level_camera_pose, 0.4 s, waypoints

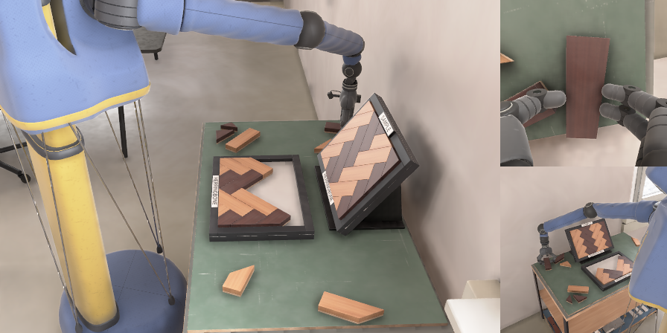R 393 1059 1890, -1 100 1, 25 -1 97, 49, tips 0 -37 159, 15 34 160, -15 35 160. Base. Camera 1094, 0 55 83, 100 0 0
R598765723499600501525499597049t500500500i500500500m500500500 B500500500

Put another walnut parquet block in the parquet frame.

R598765723499600501525499597030t500505499i500495499m500494499
